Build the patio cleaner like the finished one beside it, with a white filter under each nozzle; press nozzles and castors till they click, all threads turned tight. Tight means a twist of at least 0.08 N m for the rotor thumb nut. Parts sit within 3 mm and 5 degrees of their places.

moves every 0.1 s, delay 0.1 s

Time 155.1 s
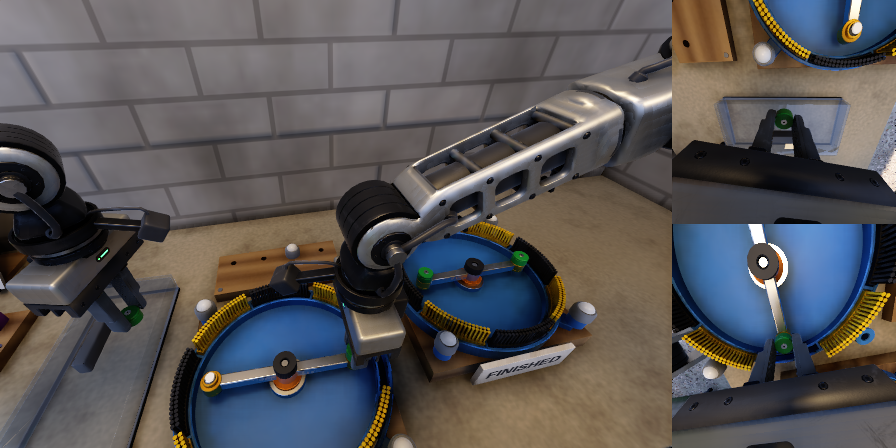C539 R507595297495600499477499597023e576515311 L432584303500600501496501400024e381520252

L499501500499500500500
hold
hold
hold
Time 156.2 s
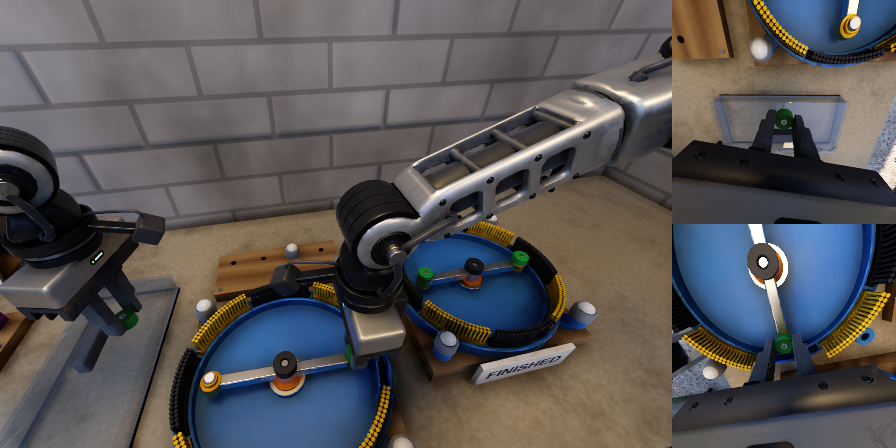C539 R507595297495600499477500597023e576515311 L431585302500600500496500400024e381520252

R500499499500500496500
R500497499500500496510
R500497499500500498507
hold
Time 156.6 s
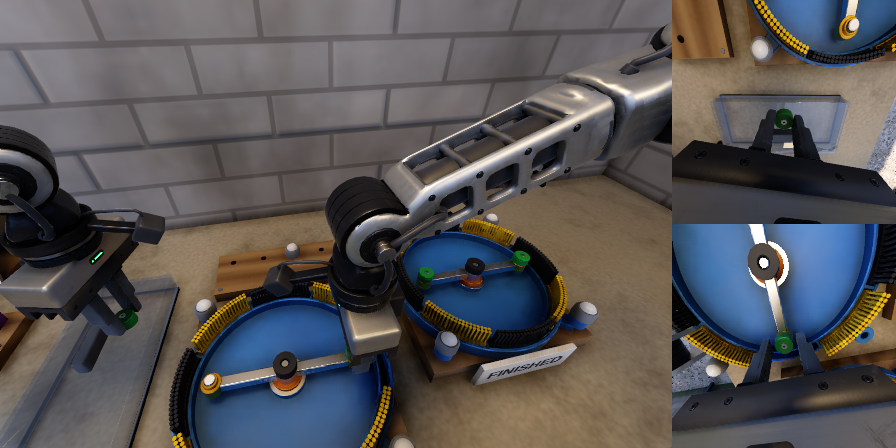C539 R507594297500600499477501597033e573513311 L431584302500600500496500400024e381520251

hold
R500499501
R500495501
R500490500
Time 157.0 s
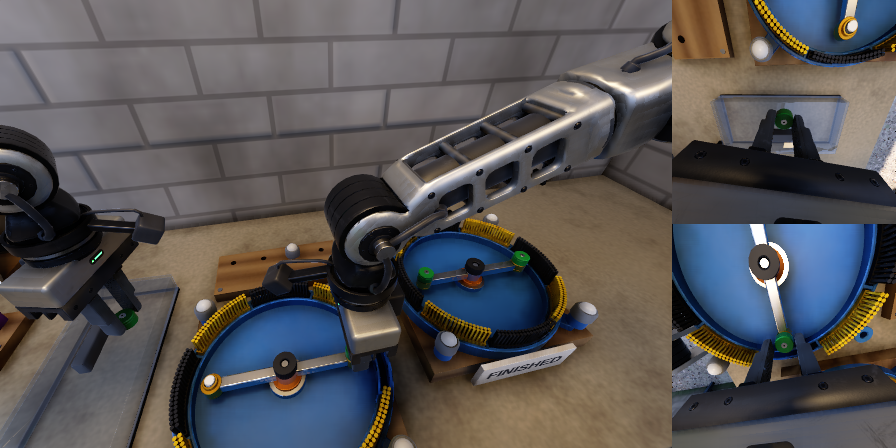C539 R507593297500600499477501597030e573513311 L431584302500600500496500400024e381520251

R500490500
R500494500
hold
hold
